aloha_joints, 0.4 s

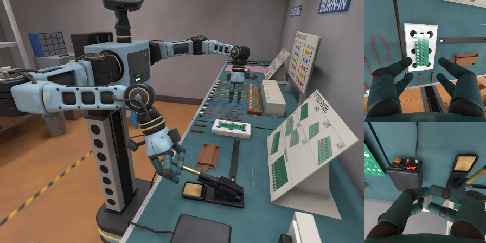R joints 89 101 -90 121 73 -69 -70, 434 -462 164, 41 -13 -90, -2 99 -15, 0, tips 1 0 133, 19 13 105, -19 12 105, -19 -12 106. L joints 98 39 -98 83 -75 79 -48, 543 151 171, 0 -22 -98, 0 -98 22, 48, tips 19 32 131, 19 -32 131, -19 -33 131, -19 32 131. Torso joints 680. Base. Camera 569 -845 523, -26 86 -44, 96 29 -1
[1.702, 0.679, -1.704, 1.440, -1.304, 1.383, -0.840, 0.43, 0.019, 0.032, 0.131, 0.019, -0.032, 0.131, -0.019, -0.033, 0.131, -0.019, 0.032, 0.131, 1.553, 1.764, -1.568, 2.112, 1.283, -1.206, -1.219, 0.00, 0.001, 0.000, 0.133, 0.019, 0.013, 0.105, -0.019, 0.012, 0.105, -0.019, -0.012, 0.106, 0.680, 0.000, 0.000, 0.000]

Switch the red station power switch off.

[1.725, 0.674, -1.736, 1.436, -1.284, 1.369, -0.845, 0.44, 0.019, 0.033, 0.131, 0.019, -0.032, 0.131, -0.019, -0.033, 0.131, -0.019, 0.032, 0.131, 1.581, 2.223, -1.739, 2.263, 1.154, -0.719, -1.400, 0.00, 0.001, 0.000, 0.132, 0.019, 0.013, 0.105, -0.019, 0.013, 0.105, -0.019, -0.013, 0.106, 0.680, 0.000, 0.000, 0.000]
